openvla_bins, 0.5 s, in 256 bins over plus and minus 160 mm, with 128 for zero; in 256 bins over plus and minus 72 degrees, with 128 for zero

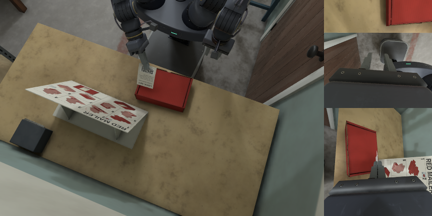R -64 -174 925, 31 81 50, -22 57 -79, 0. L 217 -229 955, -1 26 97, -90 -43 11, 36. Base. Camera 1049, 1 -26 -97

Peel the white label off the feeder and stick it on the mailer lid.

165 155 137 128 128 127 6 128 128 128 128 128 128 83 128 128 128
